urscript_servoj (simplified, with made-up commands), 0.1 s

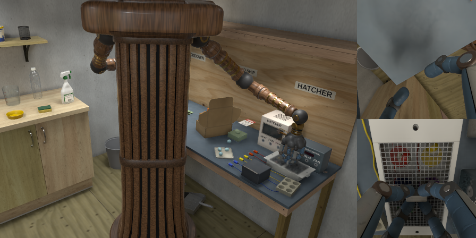R joints 62 51 96 79 -52 -80 -47, -112 -804 905, 1 2 -100, -18 -98 -2, 17, tips 0 -18 178, 18 -1 177, -1 18 178, -19 1 177. L joints 27 52 -78 79 51 -92 94, 729 88 1019, 0 -1 -100, -67 -74 1, 46, tips 0 32 163, 144 0 159, 0 -33 163, -146 0 157. Torso joints 602. Base. Camera -1605 -21 1858, 91 -7 -42, -6 -100 3
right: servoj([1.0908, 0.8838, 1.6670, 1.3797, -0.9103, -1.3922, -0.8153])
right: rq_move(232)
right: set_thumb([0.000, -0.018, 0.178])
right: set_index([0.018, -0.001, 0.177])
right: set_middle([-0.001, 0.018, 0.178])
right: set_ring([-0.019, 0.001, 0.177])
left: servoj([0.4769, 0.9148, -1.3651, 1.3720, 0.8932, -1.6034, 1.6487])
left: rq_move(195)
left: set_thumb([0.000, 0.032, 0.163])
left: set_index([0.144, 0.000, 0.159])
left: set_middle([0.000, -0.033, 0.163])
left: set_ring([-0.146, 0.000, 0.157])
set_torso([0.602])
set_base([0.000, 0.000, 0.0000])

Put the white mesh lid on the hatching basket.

right: servoj([1.0914, 0.8833, 1.6669, 1.3780, -0.9107, -1.3913, -0.8143])
right: rq_move(241)
right: set_thumb([0.000, -0.017, 0.177])
right: set_index([0.016, 0.000, 0.176])
right: set_middle([0.000, 0.016, 0.177])
right: set_ring([-0.017, 0.000, 0.176])
left: servoj([0.4773, 0.9147, -1.3651, 1.3728, 0.8930, -1.6034, 1.6489])
left: set_thumb([0.000, 0.033, 0.163])
left: set_index([0.147, 0.000, 0.156])
left: set_ring([-0.146, 0.000, 0.158])
set_base([0.000, 0.000, 0.0001])
